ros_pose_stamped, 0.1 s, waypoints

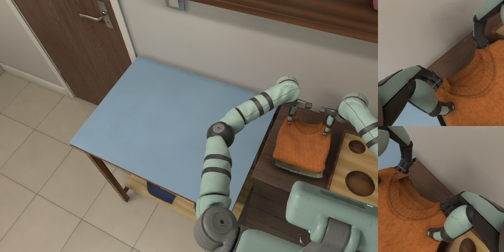R 657 -1 90, -37 15 -92, 93 3 -37, 34, tips 13 16 105, 18 63 105, 3 62 105. L 662 129 90, -37 -14 -92, -93 4 37, 34, tips 13 -16 104, 18 -63 105, 3 -62 105. Base. Camera -90 137 1125, 47 29 -83, 39 -91 -10
right_pose: {position: {x: 0.6570, y: -0.0013, z: 0.0904}, orientation: {x: -0.693, y: -0.691, z: 0.081, w: 0.189}}
right_gripper: {position: 0.0340}
right_thumb: {thumb_x: 0.0127, thumb_y: 0.0159, thumb_z: 0.1046}
right_index: {index_x: 0.0176, index_y: 0.0627, index_z: 0.1054}
right_middle: {middle_x: 0.0034, middle_y: 0.0623, middle_z: 0.1048}
left_pose: {position: {x: 0.6624, y: 0.1285, z: 0.0898}, orientation: {x: 0.689, y: -0.695, z: -0.083, w: 0.186}}
left_gripper: {position: 0.0338}
left_thumb: {thumb_x: 0.0126, thumb_y: -0.0161, thumb_z: 0.1042}
left_index: {index_x: 0.0179, index_y: -0.0627, index_z: 0.1051}
left_middle: {middle_x: 0.0032, middle_y: -0.0623, middle_z: 0.1051}
base: {forward: 0.0000, left: 0.0000, turn_left: 0.000}

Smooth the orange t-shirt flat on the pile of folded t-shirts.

right_pose: {position: {x: 0.6569, y: -0.0014, z: 0.0902}, orientation: {x: -0.691, y: -0.694, z: 0.081, w: 0.183}}
right_gripper: {position: 0.0343}
right_thumb: {thumb_x: 0.0129, thumb_y: 0.0160, thumb_z: 0.1047}
right_index: {index_x: 0.0176, index_y: 0.0625, index_z: 0.1054}
right_middle: {middle_x: 0.0037, middle_y: 0.0626, middle_z: 0.1046}
left_pose: {position: {x: 0.6624, y: 0.1285, z: 0.0898}, orientation: {x: 0.690, y: -0.695, z: -0.083, w: 0.185}}
left_gripper: {position: 0.0334}
left_thumb: {thumb_x: 0.0124, thumb_y: -0.0163, thumb_z: 0.1041}
left_index: {index_x: 0.0179, index_y: -0.0626, index_z: 0.1051}
left_middle: {middle_x: 0.0032, middle_y: -0.0626, middle_z: 0.1053}
base: {forward: 0.0010, left: -0.0002, turn_left: 0.000}
